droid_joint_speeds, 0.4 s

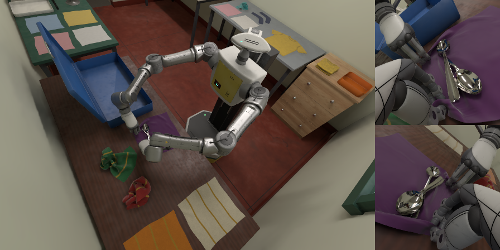R joints 73 36 -61 65 107 -68 -53, 749 -96 794, 0 1 -100, 2 100 1, 0, tips 19 49 130, 24 64 134, 7 61 132, -10 44 61. L joints 79 36 -73 63 118 -61 -56, 751 75 794, 0 -2 -100, -2 100 -2, 3, tips 18 -44 131, 24 -63 133, 7 -64 133, -11 -47 61. Torso joints 580. Base. Camera 905 474 1776, -40 -36 -84, -81 58 14

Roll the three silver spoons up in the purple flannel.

[0.00, -0.01, 0.00, 0.00, -0.01, 0.00, 0.01, 1.00, 0.002, 0.013, -0.003, -0.001, -0.011, 0.000, -0.002, -0.009, -0.002, -0.001, 0.002, -0.001, 0.00, -0.01, 0.00, -0.01, -0.01, 0.00, 0.01, 1.00, 0.003, -0.022, -0.006, -0.001, 0.013, -0.003, -0.001, 0.011, -0.004, 0.000, 0.000, 0.000, 0.000, 0.000, 0.000, 0.000]
